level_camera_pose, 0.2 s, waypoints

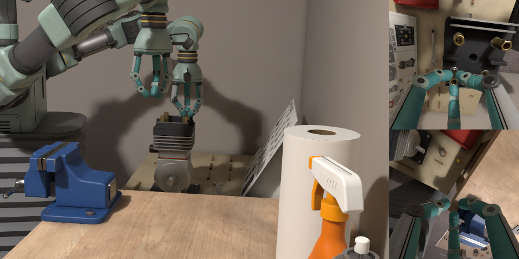R -95 145 1117, 0 100 0, -10 0 -100, 16, tips 0 -16 147, 14 9 147, -14 8 146. L -16 241 1396, 1 100 1, -86 2 -51, 7, tips 0 11 145, 10 -5 145, -11 -6 145. Base. Camera 494, 1 21 98, 100 -3 0
R476536529500600500490500400016t500500500i500500500m500500500 L496560599501600501414502449007t500500500i500500500m500500500 B500500500

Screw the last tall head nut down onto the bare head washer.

L496561599501600500400501505007t500482489i479514485m522513485
